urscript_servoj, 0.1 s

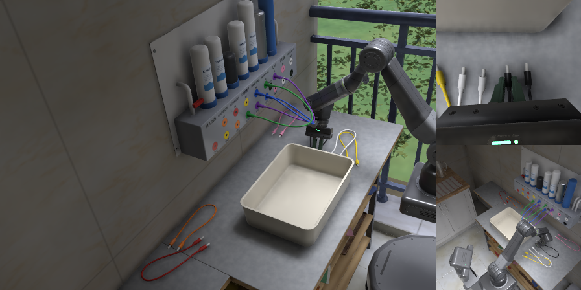R joints 4 48 80 29 59 -116, 564 2 815, -5 42 -91, 99 11 0, 13. Torso joints 403. Base. Camera -15 1428 1992, 51 -64 -58, -83 -54 -13
servoj([0.0653, 0.8428, 1.4011, 0.4994, 1.0383, -2.0307])
rq_move(226)
set_torso([0.403])
set_base([0.000, 0.000, 0.0000])

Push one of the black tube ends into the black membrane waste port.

servoj([0.0652, 0.8293, 1.3991, 0.4954, 1.0515, -2.0223])
rq_move(255)
